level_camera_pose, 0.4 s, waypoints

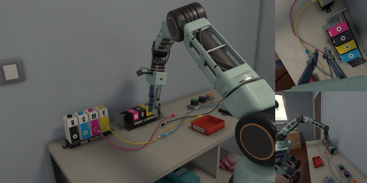R 48 394 968, -16 98 -8, -42 0 91, 26. Base. Camera 496, -2 30 95, 100 6 0
R512599492484598492458500591026 B500500500

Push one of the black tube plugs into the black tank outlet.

R524606498487598488433500574026
